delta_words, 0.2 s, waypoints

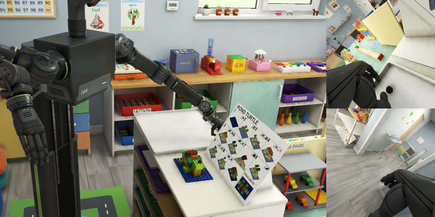R -305 489 811, -1 100 0, 63 0 -77, 81, tips 13 -10 103, 18 89 104, 3 90 105, -11 90 102, -24 88 86. L 340 878 1675, 0 100 0, -100 0 4, 15, tips 14 -21 91, 14 -58 92, 6 -37 63, -9 -33 56, -18 -33 50. Base. Camera 910, 2 40 92, 100 -5 0

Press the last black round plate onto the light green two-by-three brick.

R right 0t500500500 L down 30 near 2 tipaway 0 open 1t500500500i500500500m500501499r500500500l500500500 B500500500
